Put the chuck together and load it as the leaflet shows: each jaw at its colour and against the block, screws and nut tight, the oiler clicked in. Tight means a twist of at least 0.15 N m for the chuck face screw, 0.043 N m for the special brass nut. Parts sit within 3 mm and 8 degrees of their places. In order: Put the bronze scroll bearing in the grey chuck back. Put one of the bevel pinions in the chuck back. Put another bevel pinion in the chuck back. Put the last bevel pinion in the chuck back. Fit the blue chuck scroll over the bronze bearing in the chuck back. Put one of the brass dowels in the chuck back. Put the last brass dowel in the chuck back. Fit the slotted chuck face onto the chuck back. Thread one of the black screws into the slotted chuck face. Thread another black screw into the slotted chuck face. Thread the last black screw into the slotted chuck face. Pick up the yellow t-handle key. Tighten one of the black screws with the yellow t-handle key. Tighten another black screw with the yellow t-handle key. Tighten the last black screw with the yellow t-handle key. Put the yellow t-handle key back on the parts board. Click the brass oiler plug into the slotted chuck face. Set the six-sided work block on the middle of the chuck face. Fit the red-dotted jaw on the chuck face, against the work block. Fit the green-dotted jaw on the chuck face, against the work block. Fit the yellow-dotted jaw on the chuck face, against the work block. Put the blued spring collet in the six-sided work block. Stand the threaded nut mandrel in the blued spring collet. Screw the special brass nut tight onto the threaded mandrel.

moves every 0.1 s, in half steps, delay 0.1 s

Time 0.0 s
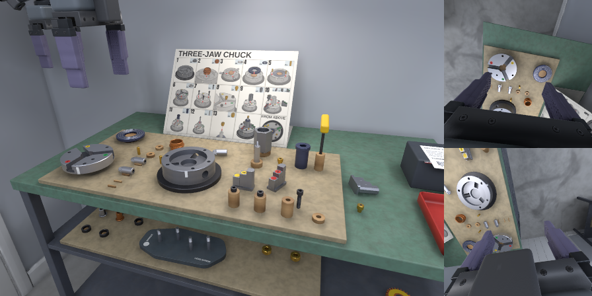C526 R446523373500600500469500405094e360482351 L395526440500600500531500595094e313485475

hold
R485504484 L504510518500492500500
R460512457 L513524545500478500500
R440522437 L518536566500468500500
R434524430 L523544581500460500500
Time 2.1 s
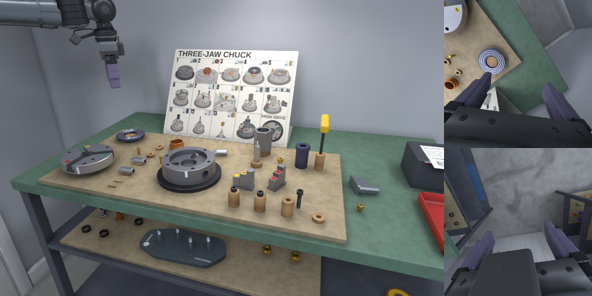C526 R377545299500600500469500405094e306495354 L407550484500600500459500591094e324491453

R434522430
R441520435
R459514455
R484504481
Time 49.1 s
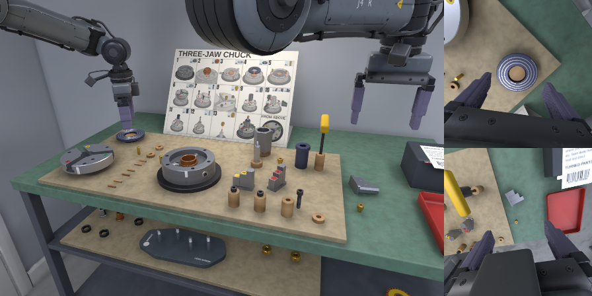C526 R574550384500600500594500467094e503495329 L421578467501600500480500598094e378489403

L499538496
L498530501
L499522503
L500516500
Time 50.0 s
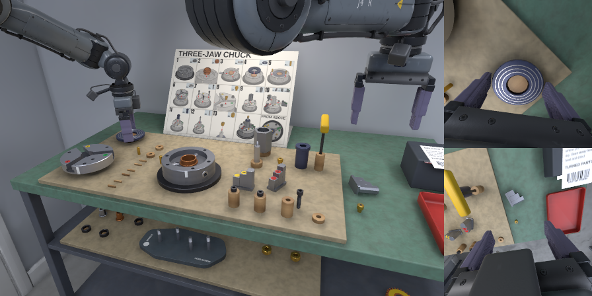C526 R574550384500600500594500467094e503495329 L420587466500600500480500598094e379488405

hold
L502500499
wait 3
L500500500500500500460
L500500500500500500460
L500500500500500500460
hold
hold
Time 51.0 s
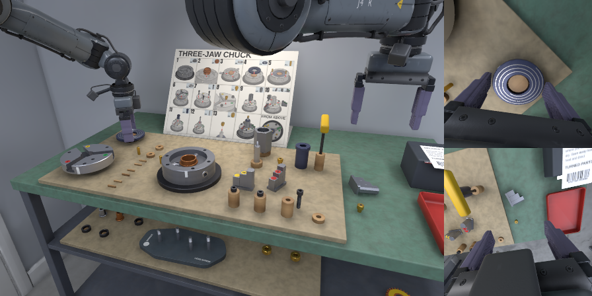C526 R574550384500600500594500467094e503495329 L420587466500600500480500598088e379488405

L500500500500500500460
L500500500500500500490
L500500500500500500490
L500500500500500500490
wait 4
L501480497
L502460495
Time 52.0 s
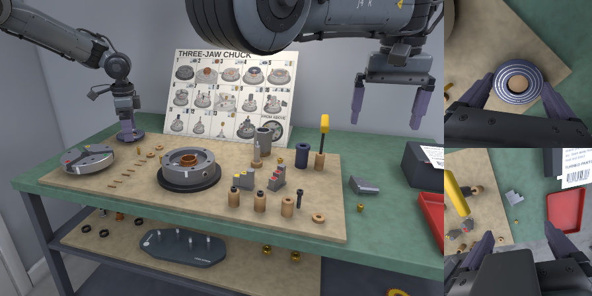C526 R574550384500600500594500467094e503495329 L420587466500600500480500598088e379488405

L512456485
L527462469
L549470447
L561476432
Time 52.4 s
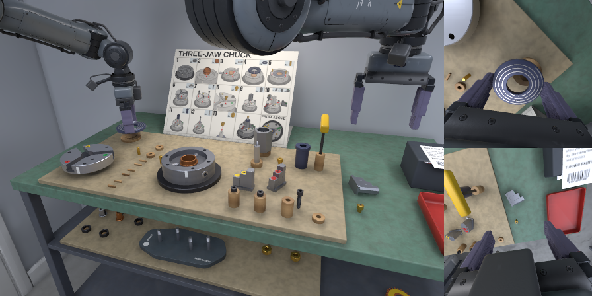C526 R574550384500600500594500467094e503495329 L426577459500600500480500598087e379491398

L565480424
L567482426
L570484427
L572488426
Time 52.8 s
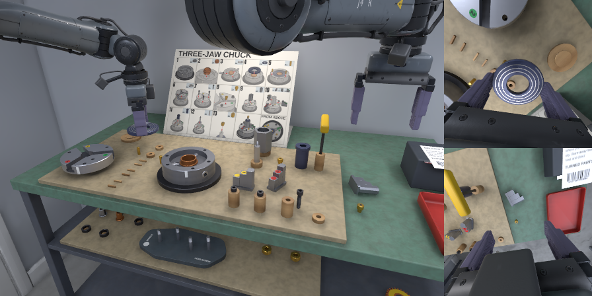C526 R574550384500600500594500467094e503495329 L441573442500600500480500598087e383494388

L571492424
L570494427
L570496427
L572500426
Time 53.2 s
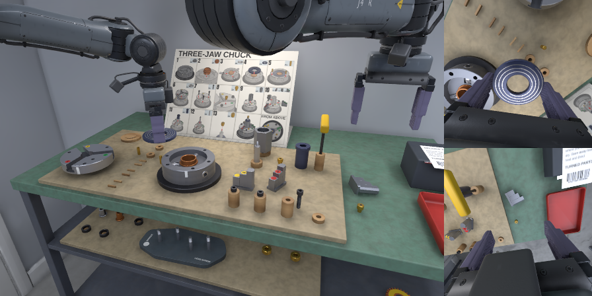C526 R574550384500600500594500467094e503495329 L455572428500600500479500598087e385495384

L569506425
L568508427
L558508437
L546506450
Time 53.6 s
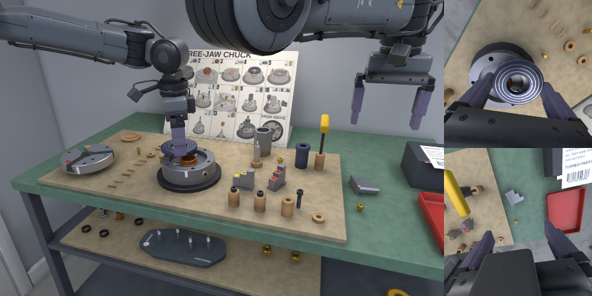C526 R574550384500600500594500467094e503495329 L471574410500600500480500598087e391495384

L524502472
hold
hold
hold
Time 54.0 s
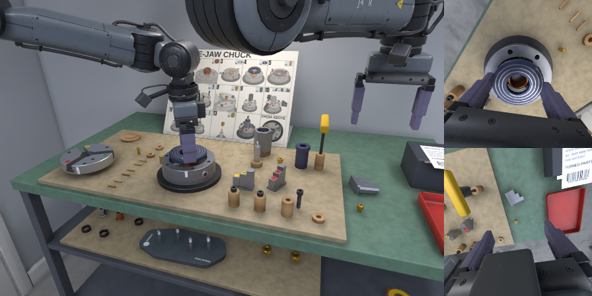C526 R574550384500600500594500467094e503495329 L474574406501600500480500598087e393496384

hold
L500504500
L500508500501500497500
L501508502
L500506500
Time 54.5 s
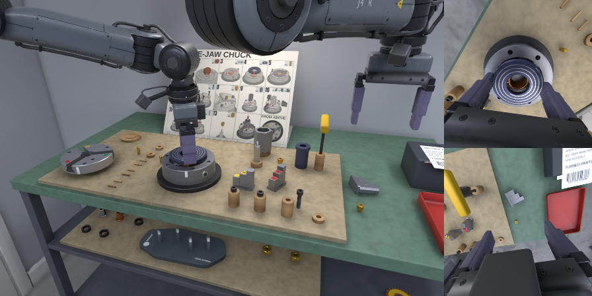C526 R574550384500600500594500467094e503495329 L475576406502600500480500598087e392495386

L500506500
L501504502
L499502503
L500500500
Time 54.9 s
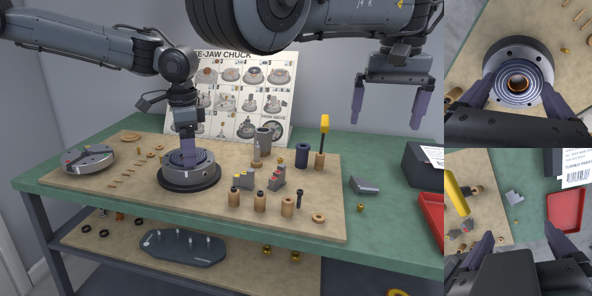C526 R574550384500600500594500467094e503495329 L475577406502600501480500598087e392495386

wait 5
L500500500500500500510
hold
L500500500
hold
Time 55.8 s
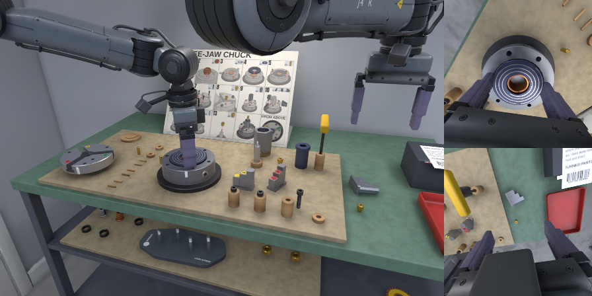C526 R574550384500600500594500467094e503495329 L475578406502600500480500598094e392495386

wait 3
L500500500
hold
hold
L498482501500502500500
L491466505500508500460
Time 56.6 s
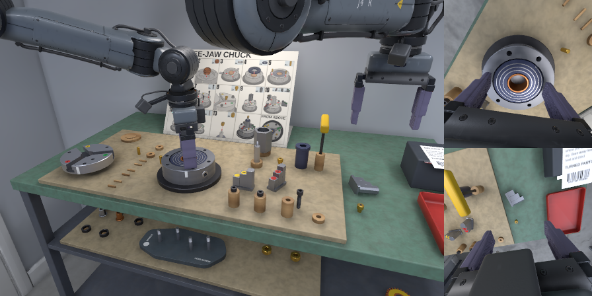C526 R574550384500600500594500467094e503495329 L475577406502600500480500598094e392495387

L470472523500530500460
L446488540501554502460
L432502554501570502500
L429512557499576503460
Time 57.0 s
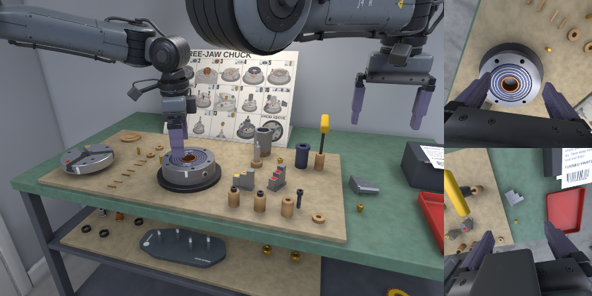C526 R574550384500600500594500467094e503495329 L466572412502600501509499600082e386494388

L437520550499568503460
L451522536501554502464
L472516518501530502500
hold
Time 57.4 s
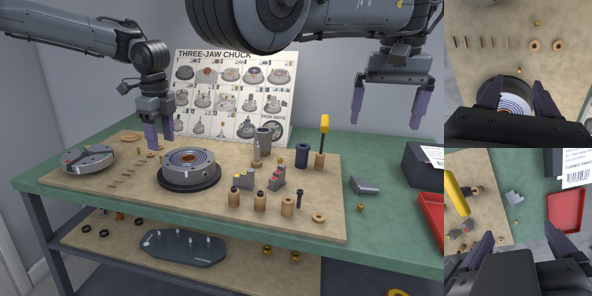C526 R574550384500600500594500467094e503495329 L454576422500600500553500585040e380491398

hold
L500500500500500500500
L501500502
hold
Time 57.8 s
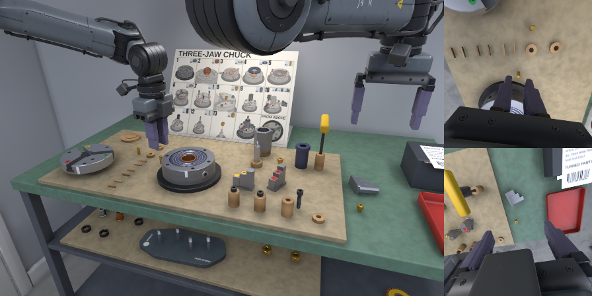C526 R574550384500600500594500467094e503495329 L453577422500600500555500584024e380491399

hold
hold
L498516501
L498532501
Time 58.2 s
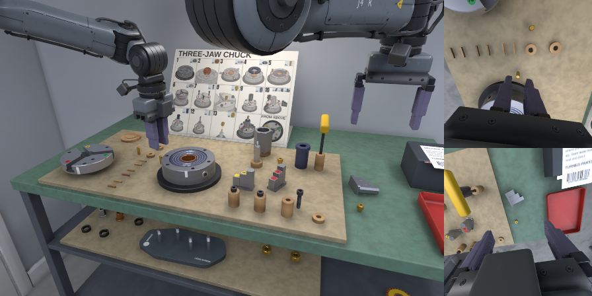C526 R574550384500600500594500467094e503495329 L454577422500600500555500584024e380491399

L498534501
L500532500
L500528500
L500520500
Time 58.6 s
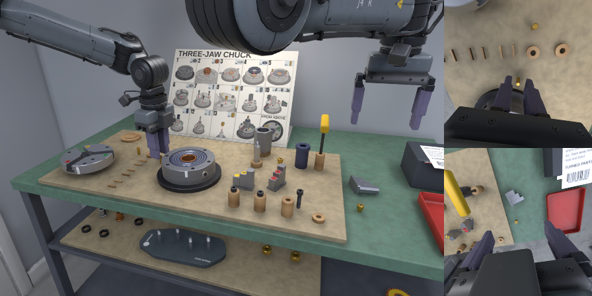C526 R574550384500600500594500467094e503495329 L453585422500600500555500584024e381490401

L500510500
hold
hold
L500500500500500500476
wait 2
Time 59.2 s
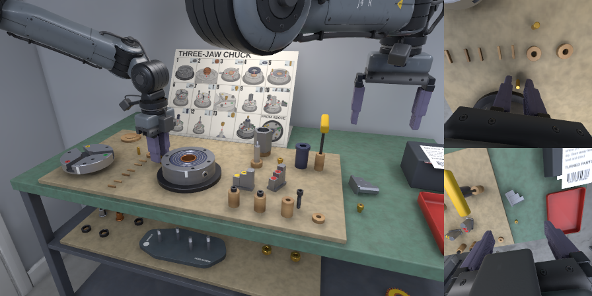C526 R574550384500600500594500467094e503495329 L453587422500600500555500584024e381490402

hold
hold
hold
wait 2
L500480500
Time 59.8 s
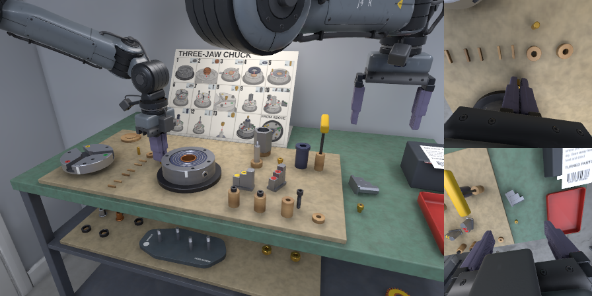C526 R574550384500600500594500467094e503495329 L453587422500600500555500584007e381490402

L500458500
L503442497500502500500
L512436492500504500500
L536444477498504501500
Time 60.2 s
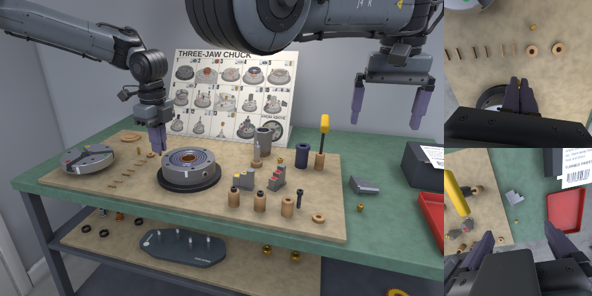C526 R574550384500600500594500467094e503495329 L454577422500600500555499583007e380491398

L565460460498506501500
L581478448500506500500
L585494445501504502500
L586504444500506500500
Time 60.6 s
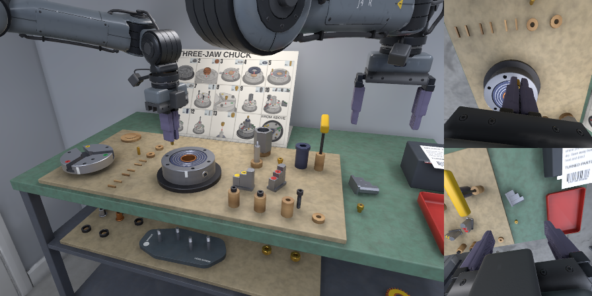C526 R574550384500600500594500467094e503495329 L466569415500600500558500581007e390494394

L585510447499506498500
L571512456500504500500
L556512466500502500500
L531508481
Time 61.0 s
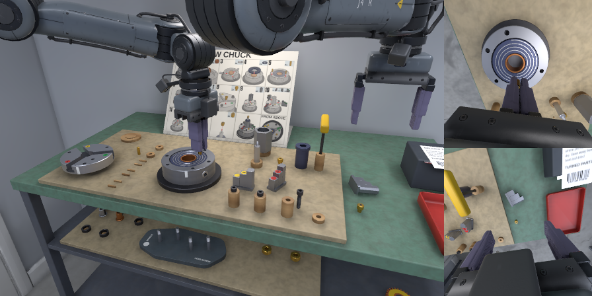C526 R574550384500600500594500467094e503495329 L485572402499600500561500579007e406494395

hold
hold
hold
L498504501500502500500
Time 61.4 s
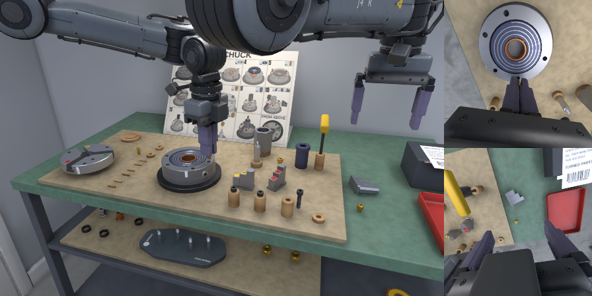C526 R574550384500600500594500467094e503495329 L487572401500600500562500579007e407494395

L498510501
L499510503
L498508501
L500506500
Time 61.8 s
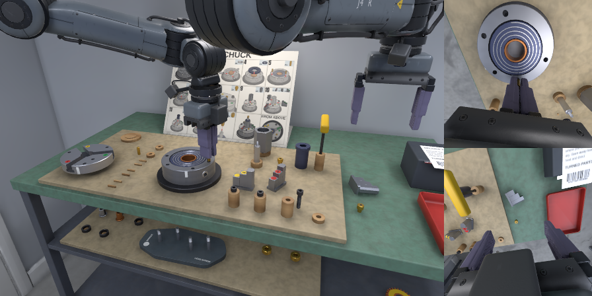C526 R574550384500600500594500467094e503495329 L487574401500600500562500578007e407494396

L500506500
hold
hold
hold
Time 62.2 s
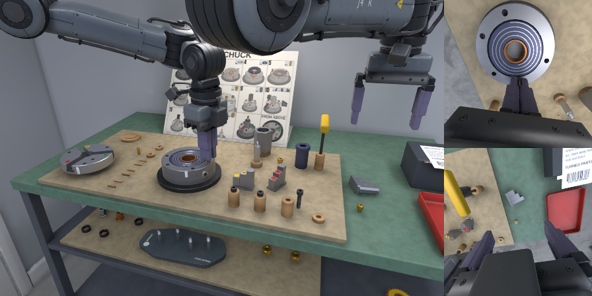C526 R574550384500600500594500467094e503495329 L487575401500600500562500578007e407493397

L500510500
L500518500
L500512500
L500502500500500500511
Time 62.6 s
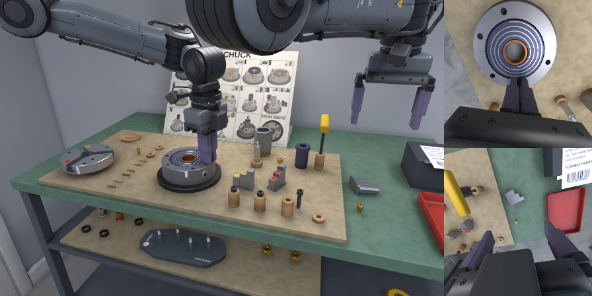C526 R574550384500600500594500467094e503495329 L487577401500600500562500578007e407493398

hold
hold
hold
hold
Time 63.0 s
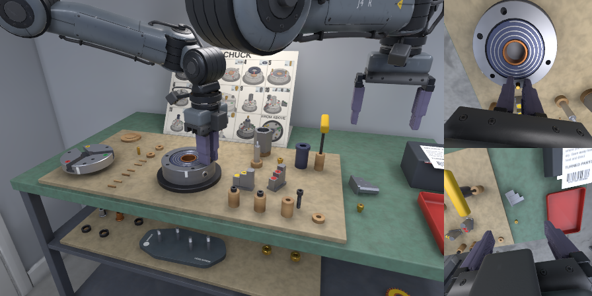C526 R574550384500600500594500467094e503495329 L487577401500600500562500578018e407493398

hold
L500480500
L496462501500500500506
L477466514500498500500
L454480531
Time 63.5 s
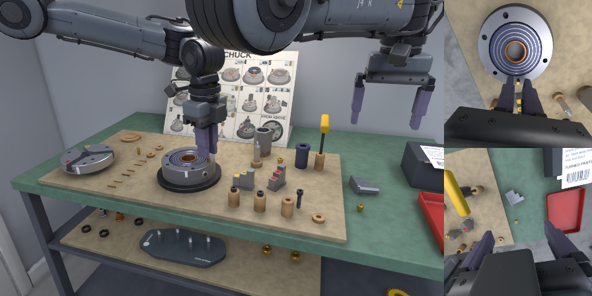C526 R575550384500600500594500467094e503495329 L485571402500600500562500579018e405494395

L432496547500496500500
L418508556e435494519
L413512560500496500500
L414512562500494500500
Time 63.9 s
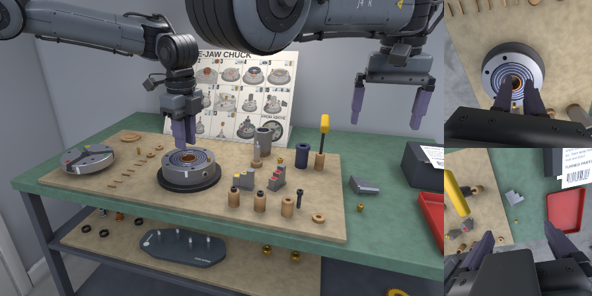C526 R574550384500600500594500467094e503495329 L468572414500600500560500580024e391493397

L412512558
L410512559500496500500
L413512560500496500500
L415512559500496500500
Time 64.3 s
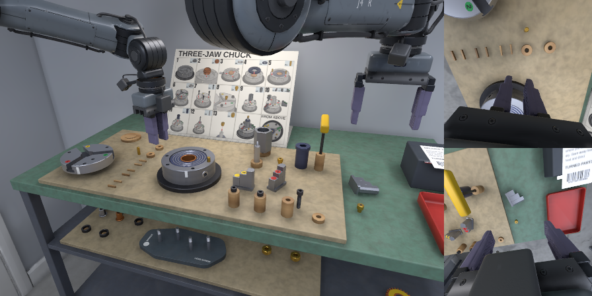C526 R574550384500600500594500467094e503495329 L451574426500600500557500582024e380490401

L422510555500496500500
L435508544500496500500
L464506525
L488502508
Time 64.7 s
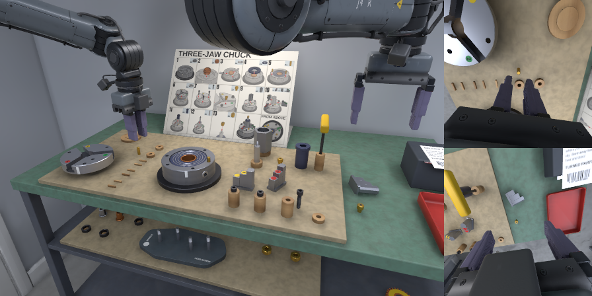C526 R574550384500600500594500467094e503495329 L435577437500600500555500584024e368485405

hold
hold
L500516500
L500532500
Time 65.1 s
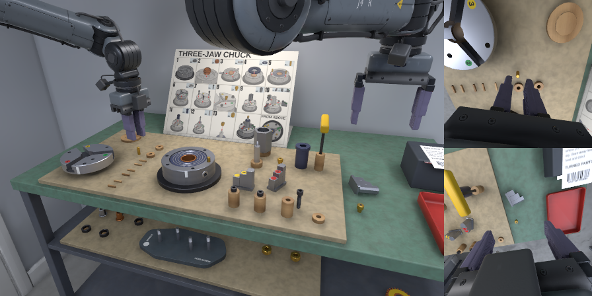C526 R574550384500600500594500467094e503495329 L435577437500600500555500584024e368484405

L499536498
L499532498
L500526500
L500520500
